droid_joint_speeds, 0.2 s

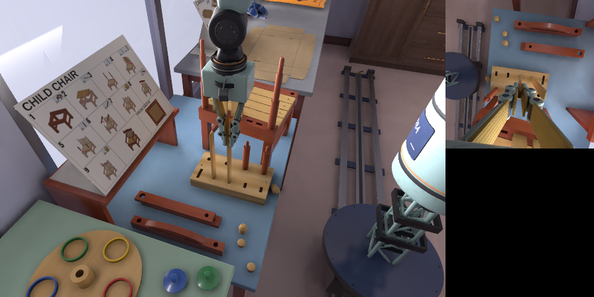R joints -15 48 118 1 15 103, 670 169 248, -3 0 -100, 100 1 -3, 7. Torso joints 226. Base. Camera 479 778 819, 24 -68 -70, -94 -33 0

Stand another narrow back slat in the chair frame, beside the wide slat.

[0.00, -0.17, 0.03, -0.02, 0.13, -0.07, 1.00, 0.000, 0.000, 0.000, 0.00]
